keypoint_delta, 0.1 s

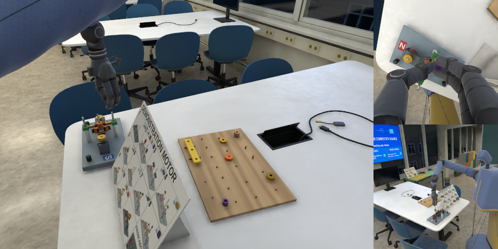R -302 465 847, 4 100 -3, 73 -5 -69, 2, tips 0 -14 176, 15 8 177, -15 13 178. Base. Camera 650, 0 56 83, 100 1 0

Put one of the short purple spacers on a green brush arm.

R500502500504499496497500503t500507497i500497499m500491496 B500500500
